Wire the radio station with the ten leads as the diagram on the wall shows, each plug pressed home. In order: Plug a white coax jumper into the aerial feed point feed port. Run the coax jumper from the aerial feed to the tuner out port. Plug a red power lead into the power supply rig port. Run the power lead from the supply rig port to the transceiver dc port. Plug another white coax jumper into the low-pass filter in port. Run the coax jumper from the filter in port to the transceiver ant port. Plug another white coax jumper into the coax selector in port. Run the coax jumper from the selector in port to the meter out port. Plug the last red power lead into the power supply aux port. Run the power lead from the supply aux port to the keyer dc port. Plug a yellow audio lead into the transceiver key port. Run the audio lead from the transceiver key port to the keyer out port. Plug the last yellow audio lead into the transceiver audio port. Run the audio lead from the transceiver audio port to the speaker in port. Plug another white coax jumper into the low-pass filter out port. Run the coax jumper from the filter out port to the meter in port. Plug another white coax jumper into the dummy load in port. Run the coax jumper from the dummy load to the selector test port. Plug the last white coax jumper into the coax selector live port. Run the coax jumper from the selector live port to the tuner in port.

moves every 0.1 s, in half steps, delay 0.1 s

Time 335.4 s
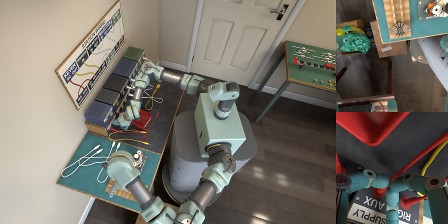C556 R438792420453587516470501405002t500487633i504503632m492505631e488721474 L471721305500600500496500600142t500582647i571459647m429459647e521684260

R523498490497500494500i493495495m505496497
R519500486494500484500m504497497
R513504485494500476500t500505497i495496496m503497498
R507504485494500476500
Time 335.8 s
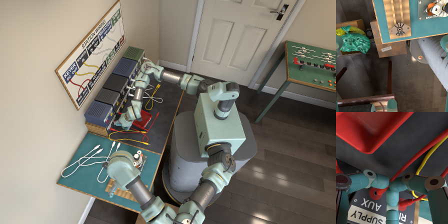C556 R441792417459590514470501405002t500487633i504503632m492505631e488720474 L472720305500600500495500600142t500582647i571459647m429459647e521684260

R505504487494500480500
R503500492495500488500
hold
hold
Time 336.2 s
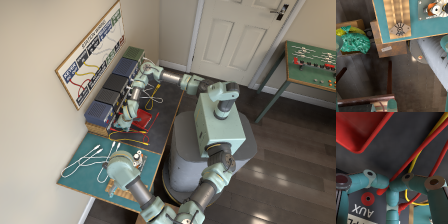C556 R442793415467594511470501405002t500487633i504503632m492505631e487720472 L471720305500600500496500600142t500582647i571459647m429459647e521684260

hold
hold
hold
hold
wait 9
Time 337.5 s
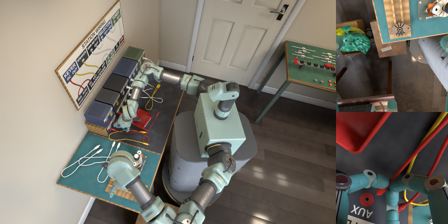C556 R442793415468594511470501405002t500487633i504503632m492505631e487720472 L472720305500600500496500600142t500582647i571459647m429459647e521684260

hold
hold
hold
hold
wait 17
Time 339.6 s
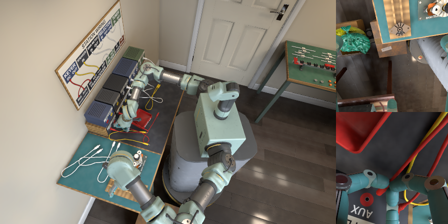C556 R442793415468594511470501405002t500487633i504503632m492505631e487720472 L472720305500600500496500600142t500582647i571459647m429459647e521684260

hold
hold
hold
hold
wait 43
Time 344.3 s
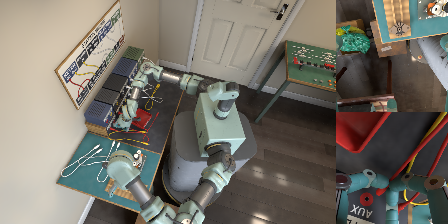C556 R442793415468594511470501405002t500487633i504503632m492505631e487720472 L472720305500600500496500600142t500582647i571459647m429459647e521684260

hold
R502496504
R502494504
R503492508
R501490510
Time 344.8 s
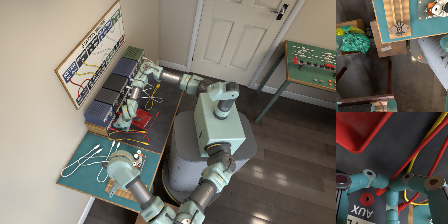C556 R442793416468594511470501405002t500487633i504503632m492505631e488720473 L472720305500600500496500600142t500582647i571459647m429459647e521684260

R501488512
R501488510
R501488510
R499488512
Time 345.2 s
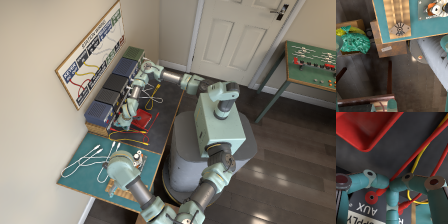C556 R442791418468594511470501405002t500487633i504503632m492505631e488719474 L472720305500600500496500600142t500582647i571459647m429459647e521684260

R499490512
R497494508
R494498505
R492500503
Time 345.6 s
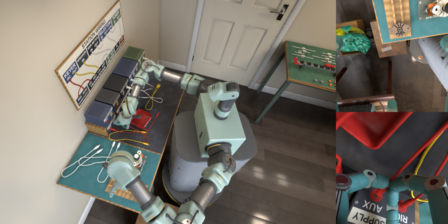C556 R441790419468594511470501405002t500487633i504503632m492505631e489719475 L472720305500600500496500600142t500582647i571459647m429459647e521684260

R492502503
R490504503
R490502501
R492502501
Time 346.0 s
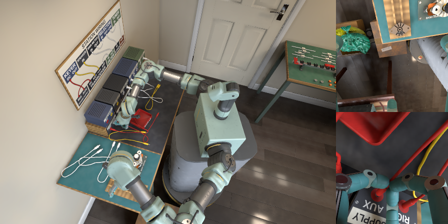C556 R440791419468594511470501405002t500487633i504503632m492505631e488720475 L472720305500600500496500600142t500582647i571459647m429459647e521684260

R492498503
R494496505500500502500
R494494505503500508500i494496495m504497497
R496494504506500516500t500506496i493495495m505497497
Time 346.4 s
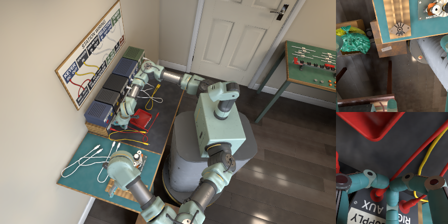C556 R438792419467594511470501404002t500487633i504503632m492505631e488720474 L472720305500600500496500600142t500582647i571459647m429459647e521684260

R494496505506500522500t500507496i493495494m506496496
R494496505508500525500
R494496505506500522500
R492496505506500516500
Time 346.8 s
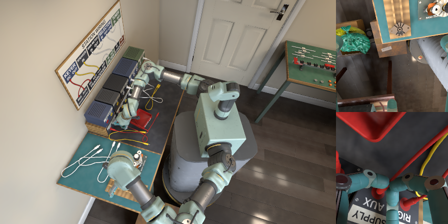C556 R438791419456589514470501405002t500487633i504503632m492505631e488721474 L472720305500600500496500600142t500582647i571459647m429459647e521684260

hold
R492496505
hold
hold
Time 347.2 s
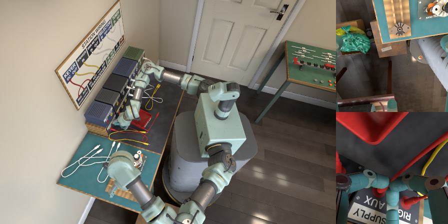C556 R438791420453587516470501405002t500487633i504503632m493505631e488721474 L472720305500600500496500600142t500582647i571459647m429459647e521684260

Rt500510493i489493491m508494493
R492494505t500517487i480488481m517489484
R490494505500500504500t500524479i473484467m524485472
R488494505m524485472
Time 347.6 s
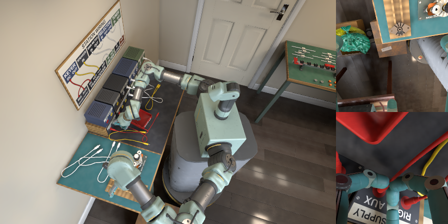C556 R438791420453587516470501405001t500487633i504502632m494505631e488721474 L472720305500600500496500600142t500582647i571459647m429459647e521684260

R486494505
R482492506
R480494506m524484472
R482492506t500524480
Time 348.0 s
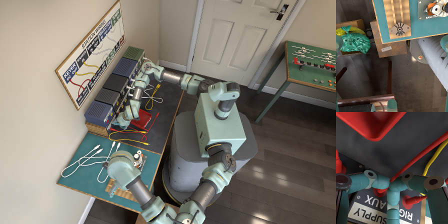C556 R437792420453587516470501405000t500487633i504502632m494505631e488721474 L472720305500600500496500600142t500582647i571459647m429459647e521684260

R479492508
R475492508m524484471
R473492509
R469490511
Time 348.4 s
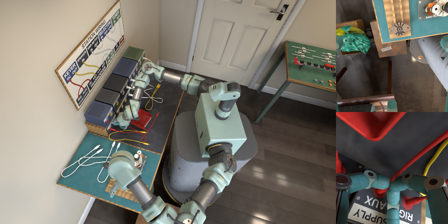C556 R436792420454587515470501405000t500487633i504502632m495505631e488722474 L472720305500600500496500600142t500582647i571459647m429459647e521684260

R500500502500500500500
hold
hold
hold
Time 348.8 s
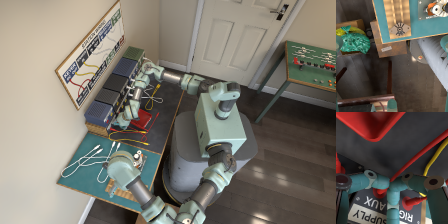C556 R437792420454588515470501405000t500488633i504502632m495505631e488722474 L471721305500600500496500600142t500582647i571459647m429459647e520684260

hold
hold
E495500
E476500
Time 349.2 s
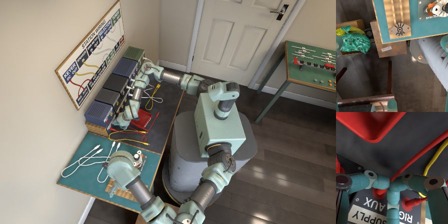C556 R437792420454587515470501405000t500488633i504502632m495505631e488722474 L472720305500600500495500600142t500582647i571459647m429459647e521684260

E449500
E427500
E424500
Ri472484467 E443500
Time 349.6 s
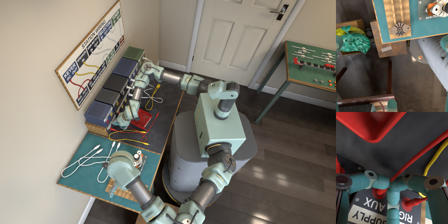C556 R437792420454587515470501405000t500488633i504502632m495505631e488722474 L472720305500600500496500600142t500582647i571459647m429459647e521684260

hold
hold
Rt500524479
hold
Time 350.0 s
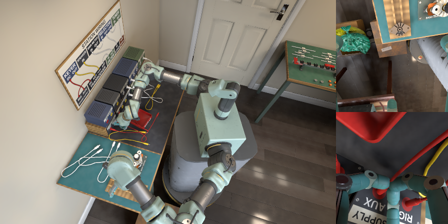C556 R437792420454587515470501405000t500488633i504502632m495505631e488722474 L472720305500600500496500600142t500582647i571459647m429459647e521684260

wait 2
R500496500
Rt500519484i478487475m519487477
R503496501t500506493i494496491m505495492
R503494501t500495499i510506500m491503500
R506490499t500492500i514508501m488505502
R513482498t500492501i516508502m490504503
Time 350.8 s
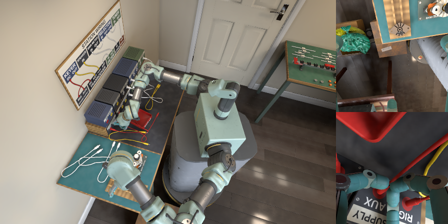C556 R437792420454587515470501405011t500484632i510506631m489507631e488721474 L471720305500600500496500600142t500582647i571459647m429459647e521684260

R524468495497500495500t500495501i510505502
R536456491496500487500i503502501
R549442487493496477500t500501500i499500500
R560436486494490470500t500501500
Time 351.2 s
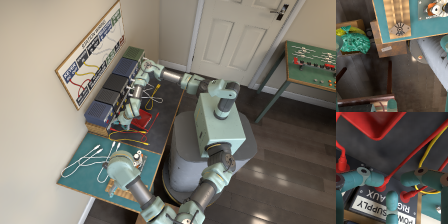C556 R443784418461591513471501404024t500480633i518511633m483510633e489716475 L472720305500600500496500600142t500582647i571459647m429459647e521684260

R563444491500470469500
R561458501510450471500
R558476514517428476500
R555486522522414480500
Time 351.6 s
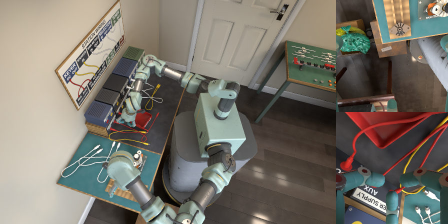C556 R453778418473596509496508400024t500480633i518510632m483510633e491710479 L472720305500600500496500600142t500582647i571459647m429459647e521684260

R554490523521406483500
R554492524521404483500
R554492524519404484500
R554492524519404484500
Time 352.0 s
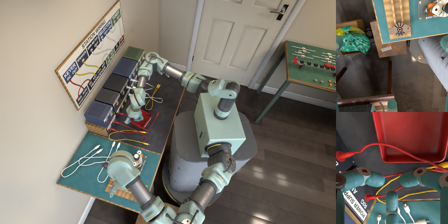C556 R463777422479597506556518419024t500480633i518510632m483510633e494710485 L472720305500600500496500600142t500582647i571459647m429459647e521684260

R554492523517402485500
R554494523515402486500
R554494523515402486500
R554492524513402487500
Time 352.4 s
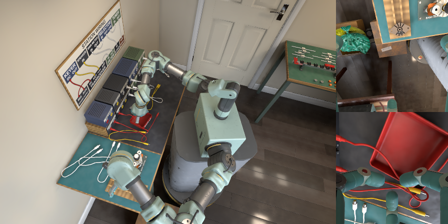C556 R472776426484599505592517465024t500480633i518510632m483510633e499712491 L472720305500600500496500600142t500582647i571459647m429459647e521684260

R554492523511402486500
R554492524511402486500
R554492523509400487500
R554492523510400488500e523524529
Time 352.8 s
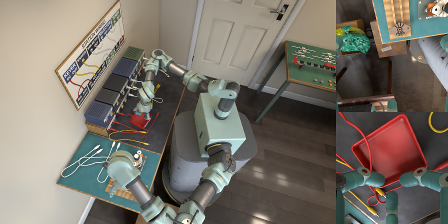C556 R480775430489599503598511516024t500480633i518510632m483510633e503714496 L472720305500600500496500600142t500582647i571459647m429459647e521684260

R554492523507400488500
R554492523505402488500
R552492524504402489500
R552492524502402490500
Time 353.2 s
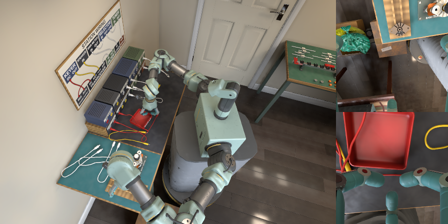C556 R490774434495600501568503573024t500480633i518510632m483510633e508718501 L472720305500600500496500600142t500582647i571459647m429459647e521684260

R554492523502400490500
R552492524502404490500
R543494519500420491500
R531496514499442494500
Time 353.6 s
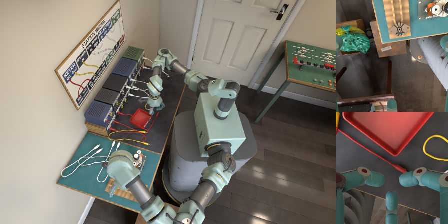C556 R498773438499600500522500598024t500480633i518510632m483510633e513720505 L472720305500600500496500600142t500582647i571459647m429459647e521684260

R519496506498466496500
hold
hold
hold
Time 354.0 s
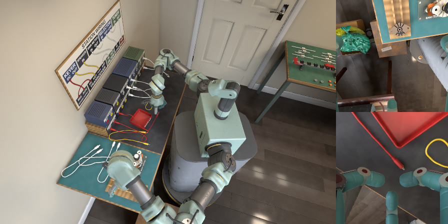C556 R500773438501600500511500599024t500480633i518510632m483510633e514721506 L472720305500600500496500600142t500582647i571459647m429459647e521684260

hold
R503510501
R504524500
R505552502501498502500
R507572501
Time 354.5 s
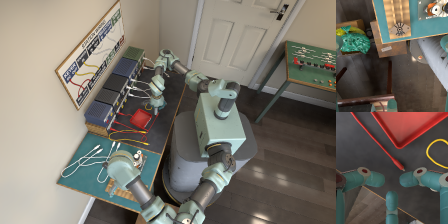C556 R500779438500600500511500599024t500480633i518510632m483510633e515724506 L472720305500600500496500600142t500582647i571459647m429459647e521684260

R507584501501496502500
R505582502
R504568500
R503552501
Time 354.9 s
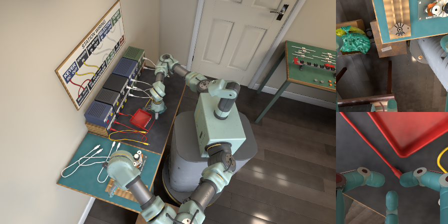C556 R501791439500600500510500600024t500480633i518510632m483510633e517734506 L472720305500600500496500600142t500582647i571459647m429459647e521684260

R502538499
R502530499
R502520499
R502512499
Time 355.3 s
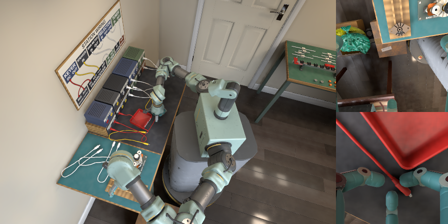C556 R501797438500600500509500600024t500480633i518510632m483510633e518738506 L472720305500600500496500600142t500582647i571459647m429459647e521684260

R502506499
hold
hold
hold
Rt500504500i496498500m504498500
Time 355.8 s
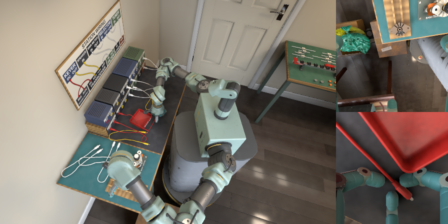C556 R501798438500600500509500600023t500480632i517510632m483510632e518739506 L472720305500600500496500600142t500582647i571459647m429459647e521684260

hold
R503500501t500504500i496498500m504498500
Rt500503501i496498501m504498501
Rt500503501i496498501m503498501
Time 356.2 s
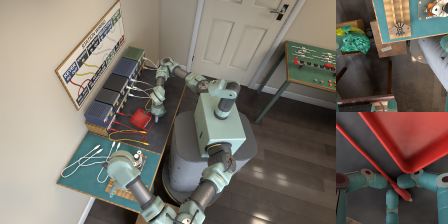C556 R501798438500600500509500600014t500485632i513508632m487508632e518739506 L472720305500600500496500600142t500582647i571459647m429459647e521684260

Rt500503500i496497500m504497500
Rt500504500i501500500m499500500
Rt500505500
Rt500505500m499501500
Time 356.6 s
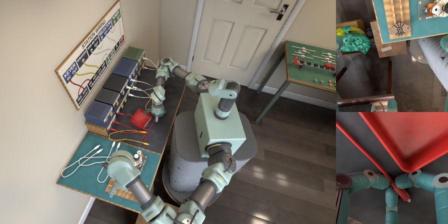C556 R501798438500600500509500600010t500490633i513508633m488507632e518739506 L472720305500600500496500600142t500582647i571459647m429459647e521684260

Rt500505500
Rt500505500
Rt500505500
Rt500505500
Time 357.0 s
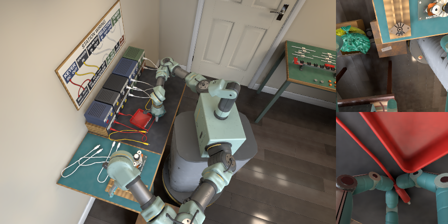C556 R501798438500600500509500600007t500495633i513508632m488507632e518739506 L472720305500600500496500600142t500582647i571459647m429459647e521684260

Rt500501499i498499499m502499499
Rt500502498i495497497m505497497
Rt500504496i492495495m508495495
R503496501
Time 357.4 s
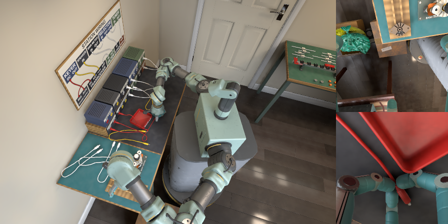C556 R501798438500600500509500600002t500496631i512507632m491505631e518739506 L472720305500600500496500600142t500582647i571459647m429459647e521684260

R503490501
R503480501t500503499i495497498m503499499
R500470500
R500460500
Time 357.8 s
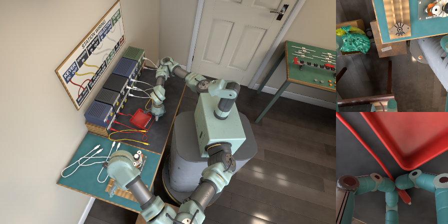C556 R501796439500600500510500600002t500496632i512507632m491505631e518737506 L472720305500600500496500600142t500582647i571459647m429459647e521684260

R502452499t500503498i494496497
R502456499m504498498
hold
R502486499
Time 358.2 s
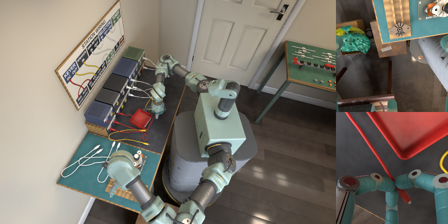C556 R501789438500600500509500600002t500496632i512507633m491505632e517733506 L472720305500600500496500600142t500582647i571459647m429459647e521684260

Rt500504497
hold
R503498501
R502496499
R496486496
R486472489
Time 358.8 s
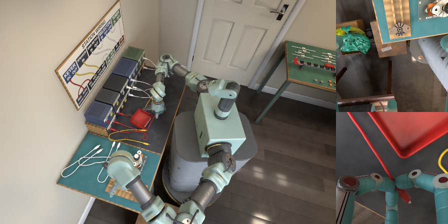C556 R501789438500600500509500600002t500496632i512507633m491505632e516732506 L472720305500600500496500600142t500582647i571459647m429459647e521684260

R472452480500504500500
R462438472500512500500
R459438467501530502500
R460450468500552504500
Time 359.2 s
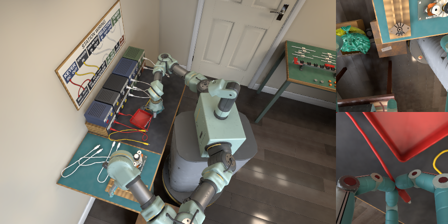C556 R495780434500600500516500599002t500496632i512507633m491505632e510726502 L471720305500600500496500600142t500582647i571459647m429459647e521684260

R466468472501574506500
R471480477499588507500
R472486478499596507500
R472488478497598508500i493496496m504498497
